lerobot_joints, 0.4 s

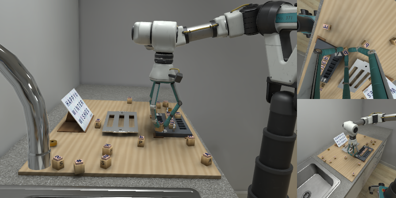R joints 70 35 -73 93 -106 96 -100, 518 -88 70, 0 0 -100, 90 -43 0, 21, tips 0 -19 199, 11 7 198, -16 9 199. Torso joints 461. Base. Camera 935 611 360, -45 -86 -25, -89 46 5
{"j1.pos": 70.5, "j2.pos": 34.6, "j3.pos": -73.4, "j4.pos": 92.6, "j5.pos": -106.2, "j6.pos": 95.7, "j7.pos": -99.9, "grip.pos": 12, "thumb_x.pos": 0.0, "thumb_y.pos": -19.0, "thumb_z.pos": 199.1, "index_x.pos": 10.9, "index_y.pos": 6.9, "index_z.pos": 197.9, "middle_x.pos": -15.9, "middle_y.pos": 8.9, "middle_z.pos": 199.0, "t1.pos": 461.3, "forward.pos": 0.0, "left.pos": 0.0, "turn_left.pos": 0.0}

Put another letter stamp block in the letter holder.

{"j1.pos": 68.1, "j2.pos": 40.2, "j3.pos": -69.4, "j4.pos": 98.9, "j5.pos": -106.2, "j6.pos": 98.5, "j7.pos": -59.4, "grip.pos": 3, "thumb_x.pos": 0.0, "thumb_y.pos": -11.7, "thumb_z.pos": 197.5, "index_x.pos": 9.4, "index_y.pos": 5.7, "index_z.pos": 197.3, "middle_x.pos": -9.2, "middle_y.pos": 0.2, "middle_z.pos": 195.8, "t1.pos": 461.3, "forward.pos": 0.1, "left.pos": -0.2, "turn_left.pos": 0.0}
